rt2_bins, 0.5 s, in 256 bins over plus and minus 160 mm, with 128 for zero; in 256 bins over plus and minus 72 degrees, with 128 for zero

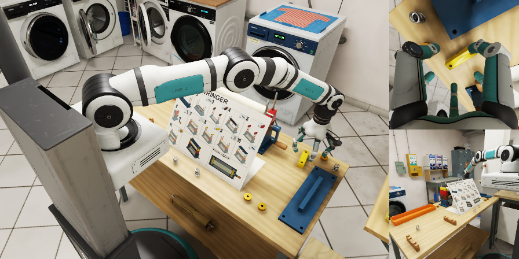R 679 -375 69, 0 0 -100, -17 99 0, 95, tips 0 -56 147, 53 -17 147, 33 45 147, -33 45 147, -53 -17 147. Base. Camera -219 -546 879, 56 50 -67, 66 -75 -1

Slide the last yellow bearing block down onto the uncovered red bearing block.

0 127 128 111 128 128 129 100 128 128 128 128 128 128 128 128 128 128 128 128 128 128 128 128 128 128
